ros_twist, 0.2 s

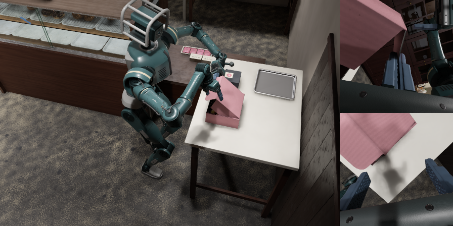R 449 -118 1072, 34 8 -94, 84 -47 26, 90. L 416 101 992, -1 -100 0, -54 0 84, 1. Base. Camera 590 -1287 2300, -21 61 -76, 96 29 -4

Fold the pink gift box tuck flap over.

right_twist: {linear: {x: 0.007, y: 0.107, z: 0.014}, angular: {x: -0.19, y: 0.10, z: 0.40}}
right_gripper: {position: 0.090}
left_twist: {linear: {x: 0.017, y: 0.001, z: -0.035}, angular: {x: 0.00, y: -0.71, z: 0.00}}
left_gripper: {position: 0.000}
cmd_vel: {linear: {x: 0.000, y: 0.000}, angular: {z: 0.00}}
